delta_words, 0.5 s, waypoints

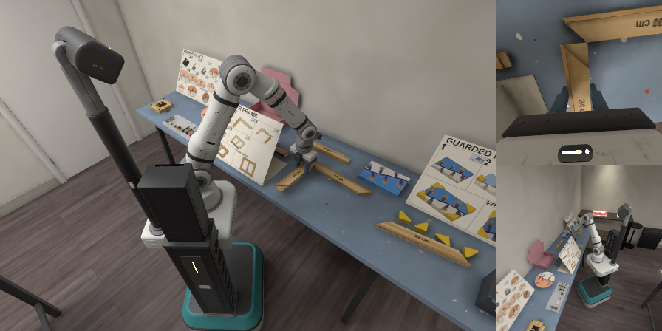R 182 842 832, 1 100 -1, 67 -1 -74, 40. Base. Camera 1758, -5 69 72, 100 7 0

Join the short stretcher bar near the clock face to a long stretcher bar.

R down 12 tipaway 0 close 15
